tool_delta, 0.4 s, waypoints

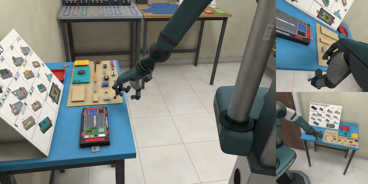R -29 501 764, 1 100 0, -92 1 39, 20, tips 17 22 106, 17 71 108, 6 44 74. Base. Camera 542, 1 53 85, 100 -3 0

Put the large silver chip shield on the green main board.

R501500500500500499501t500500500i500500500m500500500 B554503556
